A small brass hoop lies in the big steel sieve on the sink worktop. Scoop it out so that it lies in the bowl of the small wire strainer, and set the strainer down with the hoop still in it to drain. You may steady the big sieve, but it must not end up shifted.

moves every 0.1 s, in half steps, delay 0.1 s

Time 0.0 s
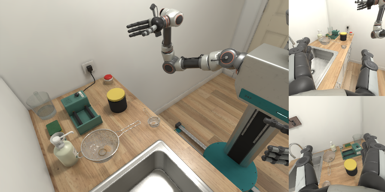C543 R488581446416507447449521583126t500425645i523574647m500574647r477574647e540659492 L593618319413507549549513586126t500576645i523426647m500426647r477426647e673691278

hold
R500494500 L500494500
R500480500e500480500 L500480500e498480499
R500466500e501466498 L500466500e502466501
R502458501e501460498 L502458501e502458501
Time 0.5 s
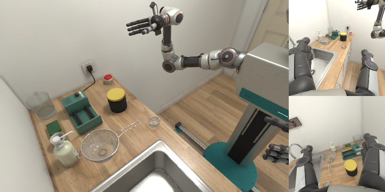C543 R488578446416507447449521583126t500425645i523574647m500574647r477574647e540656492 L593615319413507549549513586126t500576645i523426647m500426647r477426647e673689278

R502462501e501462498 L502462501e503462502
R500472500e501472498 L500472500e503472502
hold
hold
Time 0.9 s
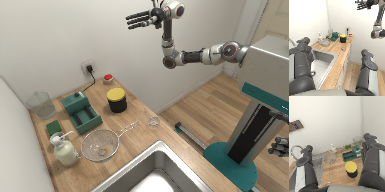C543 R488570446416507447449521583126t500425645i523574647m500574647r477574647e540648492 L593607319413507549549513586126t500576645i523426647m500426647r477426647e673680278

hold
hold
hold
B500497502
B500489508
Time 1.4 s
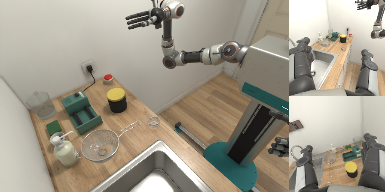C543 R488571446416507447449521583126t500425645i523574647m500574647r477574647e540648492 L593608319413507549549513586126t500576645i523426647m500426647r477426647e673680278

B500479516
B500468524
B499458530
B497450536
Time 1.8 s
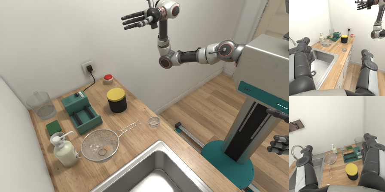C543 R481570444418507443445521581126t500425645i523574647m500574647r477574647e531648493 L592608322411507545545513588126t500576645i523426647m500426647r477426647e674680285

B496444541
B494440545
B491437547
B489436547
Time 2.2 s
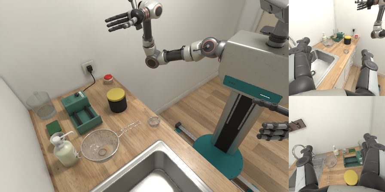C543 R463570441426507433436521574126t500425645i523574647m500574647r477574647e506648495 L588608334406507533534513593126t500576645i523426647m500426647r477426647e674680307

B486437547
B485440545
B485445542
B484451538
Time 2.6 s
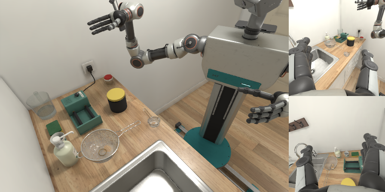C543 R445571438436507423426521564126t500425645i523574647m500574647r477574647e481648497 L585607350402507519520513597126t500576645i523426647m500426647r477426647e674680335

B485459533
B487468526
B490477518
B494487511
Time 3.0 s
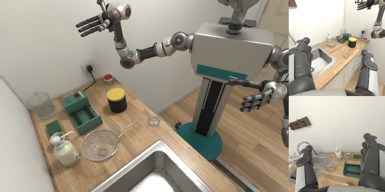C543 R435571435445507417420521556126t500425645i523574647m500574647r477574647e464648498 L583607362401507509510513599126t500576645i523426647m500426647r477426647e673680357

hold
hold
hold
hold
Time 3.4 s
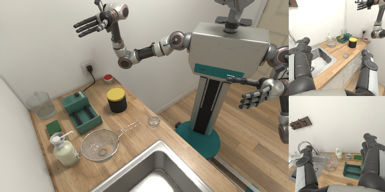C543 R434571434446507416419521554126t500425645i523574647m500574647r477574647e462648497 L583608364401507507508513599126t500576645i523426647m500426647r477426647e673680361

hold
hold
hold
hold
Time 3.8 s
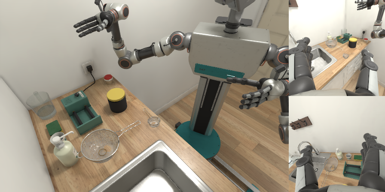C543 R434571434446507416419521554126t500425645i523574647m500574647r477574647e462648497 L583608364401507507508513599126t500576645i523426647m500426647r477426647e673680360

R516512472500496486500t500504500i500496500m500496500r500496500
R529526447498492470500t500509500i500491500m500491500r500491500
R533532440499492466500t500511500i500488500m500488500r500488500
R535534444499492466500t500510499i500489499m500489499r500489499
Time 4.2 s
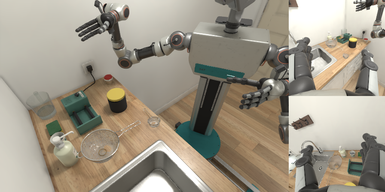C543 R437573428450512415420531552124t500428645i523570647m500570647r477570647e461647497 L583608364401507507508513599126t500576645i523426647m500426647r477426647e673680361

R536536447499492466500t500508499i500489499m500489499r500489499e497498476
R533538450500494464500t500507500i500489500m500489500r500489500
R534540453502496465500t500506500i500488500m500488500r500488500
R535542456503498466500t500507500i500487500m500487500r500487500
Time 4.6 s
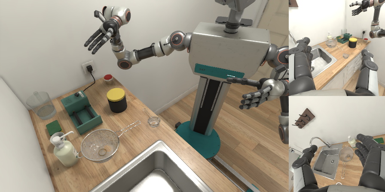C543 R445582416459525412429552548099t500439645i523555646m500555646r477555646e460646493 L583608364401507507508513599126t500576645i523426647m500426647r477426647e673680360

R534544460505500465500t500508500i500488500m500488500r500488500
R533544465506500463500t500509499i500488500m500488500r500488500
R534546467507502464500t500509499i500488500m500488500r500488500
R532548471508504467500t500510500i500488500m500488500r500488500e498494503
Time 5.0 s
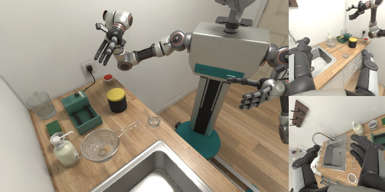C543 R453592407468537413445568549077t500446645i523541647m500541647r477541647e460646488 L583608364401507507508513599126t500576645i523426647m500426647r477426647e673680360

R531550472508506467500t500511500i500488500m500488500r500488500e498494506
R532550478508506467500t500511500i500495500m500495500r500495500e502502494
R531550480510508468500t500511500i500495500m500495500r500495500e498496506
R529550481511510466500t500512500i500496500m500496500r500496500e497492508
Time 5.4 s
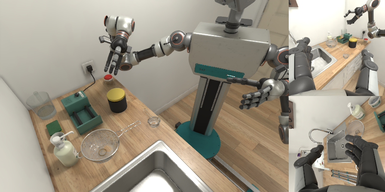C543 R460603401475550417467576556054t500457645i523529647m500529647r477529647e460646488 L583608364401507507508513599126t500576645i523426647m500426647r477426647e673680360

R529550486511510466500t500512500e499496502
R528552490511510469500t500503500i500498500m500498500r500498500e498490513
R527552492513514470500t500513497i500492498m500492498r500492498e498494506
R528552495513514470500t500504500i500499500m500499500r500499500e498494506
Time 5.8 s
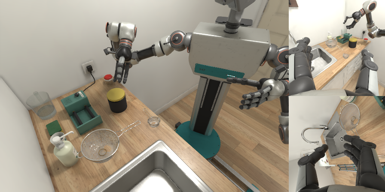C543 R467615398482562423491577564039t500468645i523525647m500525647r477525647e459644490 L583608364401507507508513599126t500576645i523426647m500426647r477426647e673680361

R527550496513514470500t500508498i500497499m500497499r500497499e497490512
R524550500515516471500t500500501i500503501m500503501r500503501e499498504
R525550502515518471500r500503501e501502498
R527552503513518473500i500503501m500503501e499492512
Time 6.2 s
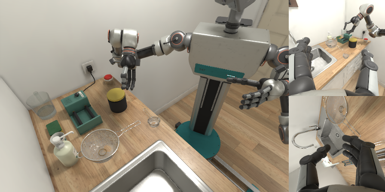C543 R473626397489572432516569571030t500475644i523522646m500522646r477522646e459644491 L583608364401507507508513599126t500576645i523426647m500426647r477426647e673680361

R525550505515518474500e499494509
R523548508517520475500e500504500
R522548510516522477500e498494506
R521548512516522477500e498490511
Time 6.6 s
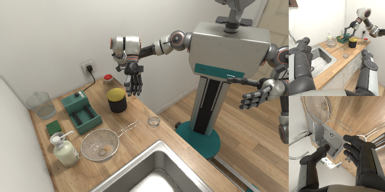C543 R479638399495581442540555573034t500473645i523525647m500525647r477525647e459643492 L583608364401507507508513599126t500576645i523426647m500426647r477426647e673680361

R520546516517522478500
R521544519517522478500
R522544517518522481500e501500506
R521544519518524481500e499488509
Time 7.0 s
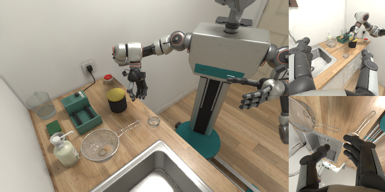C543 R484649402500588453561537570034t500473645i523525647m500525647r477525647e459643494 L583608364401507507508513599126t500576645i523426647m500426647r477426647e673680360

R520542523518526481500e501498510
R520542523518524483500e502508504
R520542523520524485500e503508499
R519540525520526485500e500498507
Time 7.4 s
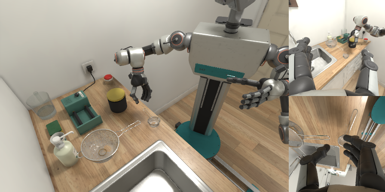C543 R489658407505594465577519561034t500473645i523525647m500525647r477525647e460643496 L583608364401507507508513599126t500576645i523426647m500426647r477426647e673680361

R518536527519526486500e497490515
R517532526518524488500e498492511
R509520516510514492500
hold
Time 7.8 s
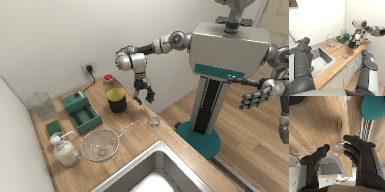C543 R493667413509597478589502546034t500473645i523525647m500525647r477525647e459642498 L583608364401507507508513599126t500576645i523426647m500426647r477426647e673680361

R500500500501500498500
R500500500
R500506500
R503530495
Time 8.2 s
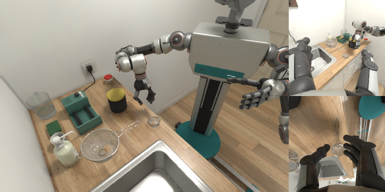C543 R493668414510597479590500544034t500473645i523525647m500525647r477525647e459642498 L583608364401507507508513599126t500576645i523426647m500426647r477426647e673680360

R509556490500502500500
R511564488500504500500
R508562488
R507550490
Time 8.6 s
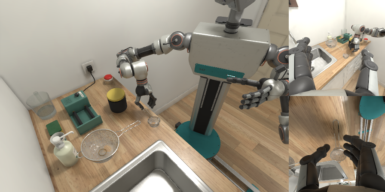C543 R495678412510597479590500543034t500473645i523525647m500525647r477525647e461646498 L583608364401507507508513599126t500576645i523426647m500426647r477426647e673680360

R506536492
R503528495
R501520496
hold
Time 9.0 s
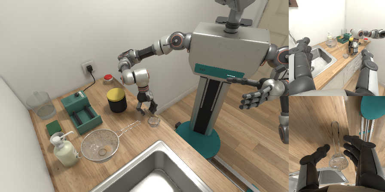C543 R496687410510597479591500542034t500473645i523525647m500525647r477525647e463650498 L583608364401507507508513599126t500576645i523426647m500426647r477426647e673680360

R500502500
hold
hold
R500502500
R500506500
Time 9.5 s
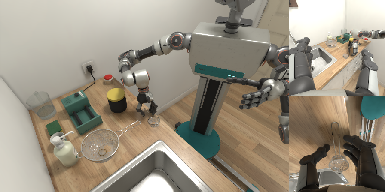C543 R496688410510597479591500542034t500473645i523525647m500525647r477525647e463650498 L583608364401507507508513599126t500576645i523426647m500426647r477426647e673680360

hold
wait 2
Rt500503500i500498500m500497500r500497500
Rt500505500i500496500m500495500r500494500
Rm500495500
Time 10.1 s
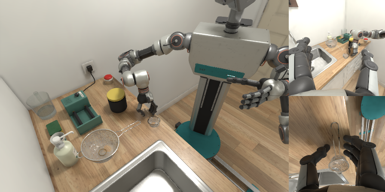C543 R496689410510597479591500542032t500474645i523524646m500524647r477524647e463650498 L583608364401507507508513599126t500576645i523426647m500426647r477426647e673680361

Rt500505500i500495500m500495500r500494500
Rt500505500m500495500r500494500
Rt500505500i500496500m500495500r500494500
Rt500505500i500496500m500495500r500494500
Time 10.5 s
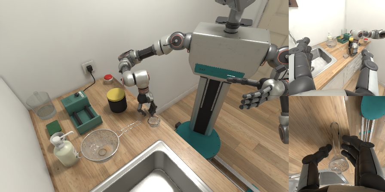C543 R496689410510597479591500542021t500479645i523521646m500518647r477517647e463650498 L583608364401507507508513599126t500576645i523426647m500426647r477426647e673680360

Rt500505500i500496500m500495500r500494500
Rt500500501i500496500m500494500r500494500
Rt500499500i500496501m500499500r500499500
Ri500496500m500500499r500500499
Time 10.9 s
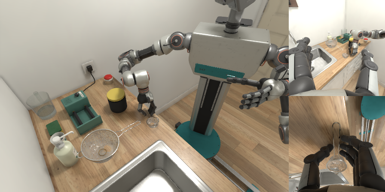C543 R496689410510597479591500542015t500481646i523518646m500514647r477512648e463650498 L583608364401507507508513599126t500576645i523426647m500426647r477426647e673680360

Ri500495500
Ri500494500
hold
Rt500507498i500498499m500497499r500497499
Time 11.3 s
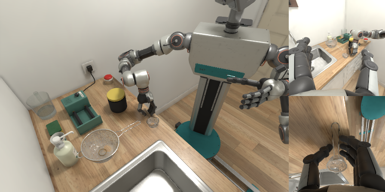C543 R496689410510597479591500542017t500480645i523515647m500515646r477513647e463650498 L583608364401507507508513599126t500576645i523426647m500426647r477426647e673680360

Rt500520492i500492496m500491497r500490496
Rt500530484i500486493m500485494r500483493
Rt500532481i500483492m500483492r500481491
Rt500531482i500482493m500482492
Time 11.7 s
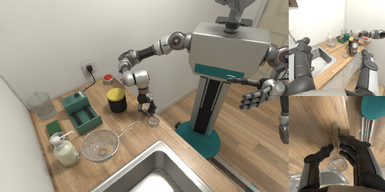C543 R496689410510597479591500542012t500484644i523514646m500514646r477513647e463650498 L583608364401507507508513599126t500576645i523426647m500426647r477426647e673680360

Rt500530483r500480491
hold
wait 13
R498480499 Lt500494500i500506500m500506500r500506500
R497454498t500529484 Lt500489500i500511500m500511500r500511500
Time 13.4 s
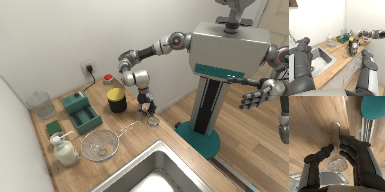C543 R496688410510597479591500542012t500484644i523514646m500514646r477513646e463650498 L583608364401507507508513599126t500576645i523426647m500426647r477426647e673680360

R494432494503494502500t500524488i500485494m500484493r500483492 Lt500488500i500512500m500512500r500512500
R492418487507488504500t500520491i500487495m500487495r500485494e486478445 Lt500490500i500511500m500511500r500511500
R487416479513480506500t500523489i500486494m500485494r500483493e480462429 Lt500492500i500511500m500511500r500511500
R482422476516472508500t500526487i500484494m500483493r500482492e480450422 Lt500494500i500511500m500511500r500511500
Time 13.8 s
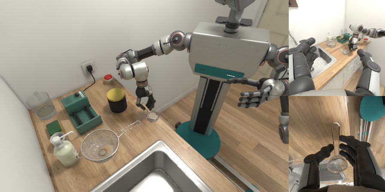C543 R494673408509598483588500548012t500484644i523514646m500513646r477513647e460647491 L583607364401507507508513599105t500563645i523440647m500440647r477440647e673680361

R477432473517470511500t500530484i500482493m500482492r500480491e484446424 Lt500494500i500511500m500511500r500511500
R476440472518470512500e488446429 Lt500494500i500511500m500511500r500511500
R475446469515472513500e493446435 Lt500493499i500511500m500511500r500511500
R474452468514472514500e495436443 Lt500492499i500511500m500511500r500511500
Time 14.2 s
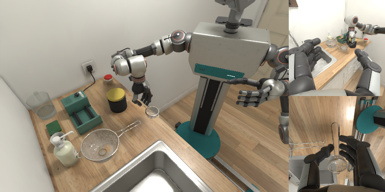C543 R489658402503600498574499567012t500484644i523514646m500513646r477512646e457635475 L583608364401507507508513599086t500557646i523453647m500453647r477453647e673680361

R472460467514470514500e495424453 Lt500491500i500512500m500512500r500512500
R470462465513470516500e499420458 Lt500490500i500505500m500505500r500505500
R470466465510470517500e503426463 Lt500489500i500505500m500505500r500505500
R470470465510470517500e506434466 Lt500490500i500503500m500503500r500503500e502502501
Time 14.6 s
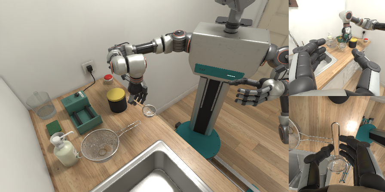C543 R482649395491599508557499582012t500484644i523514646m500513646r477512646e456619464 L583608364401507507508513599066t500547645i523464647m500464647r477464647e673680360

R470472465510472517500e510440468 Lt500490500
R470474465509472518500e511450469 Lt500497499i500503499m500503499r500503499
R471476464507470519500e512460472 Lt500486497i500509498m500509498r500509498
R471480464507470519500e512460475 Lt500496500i500501500m500501500r500501500
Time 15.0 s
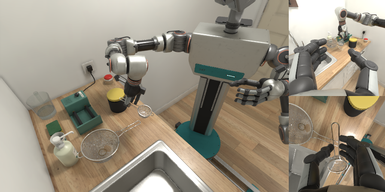C543 R475643387476596512538498593012t500484644i523514646m500513646r477512646e458606456 L583608364401507507508513599054t500538645i523467646m500467646r477467646e673680360

R470482465507470519500e513460477 Lt500491499i500504500m500504500r500504500
R470482465505470521500e513456485 L496504499t500502501i500496501m500496501r500496501
R469484464503470521500e512458489 L473520501501496498500
R469484464503470521500e512460493 L448538501503494495500
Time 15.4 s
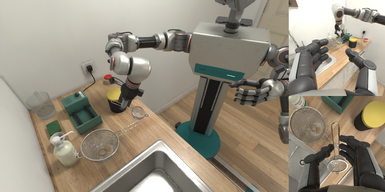C543 R468639379459591510516497599012t500484644i523514646m500513646r477512646e461597451 L582609364400507507508513599045t500532644i523469646m500469646r477469646e673680361

R467488466501470520500e511464495 L430550504503492492500
R467488466501470520500e507478497 L423556504504488491500t500501500
R467490466498470521500e503488499 L421556507505486489500
R469490464498470521500 L421558510506486487500
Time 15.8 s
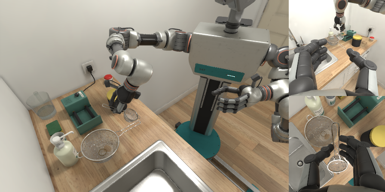C543 R460635371445583500494495600012t500484644i523514646m500513646r477512646e464590449 L566620364401513500501510600050t500535645i523467647m500467647r477467647e666684365

R469492464497470519500 L422558512506486487500
R467494463495470521500 L421556514504486486500e438514524
R464496464494470520500 L420556519506484484500e432514529
R464496464492470519500 L421556521507482486500e434512533
